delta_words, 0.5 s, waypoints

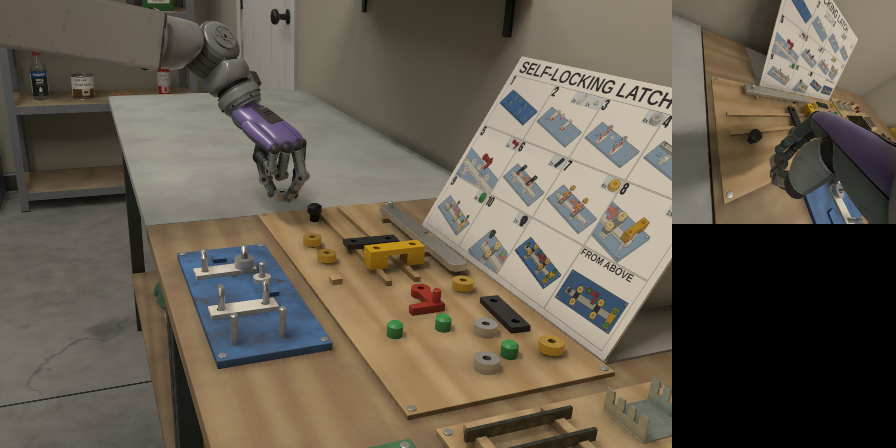R -75 317 987, 0 100 0, 89 0 -45, 18, tips 15 32 122, 23 64 123, 6 65 123, -8 28 66, -17 31 57. Base. Camera 376, 1 35 94, 100 -3 0

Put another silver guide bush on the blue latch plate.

R left 49 up 17 near 114 cw 16 close 15t501509497i499495499m500494498r500500498l501500501 B500500500
